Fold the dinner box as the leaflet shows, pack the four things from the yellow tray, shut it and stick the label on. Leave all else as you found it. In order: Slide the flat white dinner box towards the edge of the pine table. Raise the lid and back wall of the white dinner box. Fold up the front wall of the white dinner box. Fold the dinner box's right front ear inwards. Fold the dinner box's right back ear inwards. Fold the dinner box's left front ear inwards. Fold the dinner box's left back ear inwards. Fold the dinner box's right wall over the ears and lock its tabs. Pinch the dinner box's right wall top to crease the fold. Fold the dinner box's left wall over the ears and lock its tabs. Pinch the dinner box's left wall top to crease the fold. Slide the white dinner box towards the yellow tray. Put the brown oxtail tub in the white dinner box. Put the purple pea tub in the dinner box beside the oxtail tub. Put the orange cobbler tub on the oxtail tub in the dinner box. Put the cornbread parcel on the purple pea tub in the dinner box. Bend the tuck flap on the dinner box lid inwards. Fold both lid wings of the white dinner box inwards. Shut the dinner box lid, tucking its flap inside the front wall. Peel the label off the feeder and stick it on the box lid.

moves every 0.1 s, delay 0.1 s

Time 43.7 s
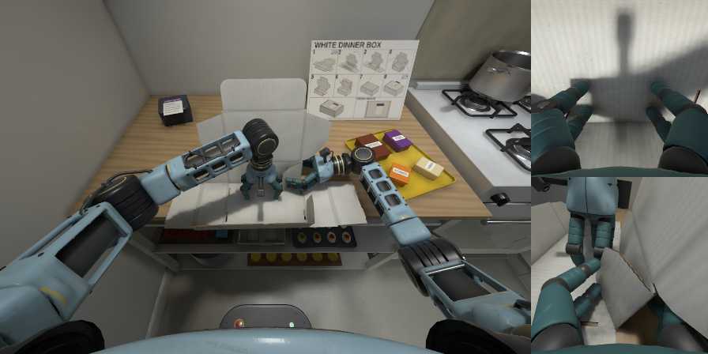C552 R519623344403526498495488599055t518465632i519537632m481533631r481463632e581604270 L496630333500600500400500501074t519545631i519455631m481455631r481545631e431583294 E500552

R556493496501500499500i500507499r500491499 L497508499500499498500r500505500
R569484493506497497500i500499500r500501500 L496487497500498489500e479500496
R570474488513494493500i500496500r500504500 L493462495499497478500i500501500m500501500r500503500
R552463480523489488500i500495500 L481447494494493468500t500496500i500507500m500507500r500494500
R531454473531485484500i500497500 L468445494487490463500t500492499i500514500m500513500r500485500
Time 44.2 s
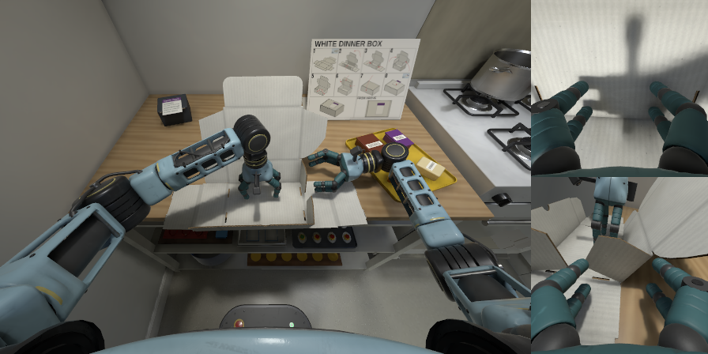C552 R541618341405530497491481598076t518455631i519547631m481544631r481453631e591600265 L496625331512599499401512499073t519544632i519455631m481455631r481548631e426582292 E500552

R511453470536482481500 L454460496478487462500t500499499i500501500m500501500r500498500
R497456472537479479500 L446475500473485463500t500501500i500498500m500498500r500500499
R484464475536477478500 L441485502469485464500m500495500r500503500
R474471478534474477500 L439490503468485464500t500499500i500499500m500499500r500500499
R463479481531472476500 L439492502467485465500t500499500r500499500
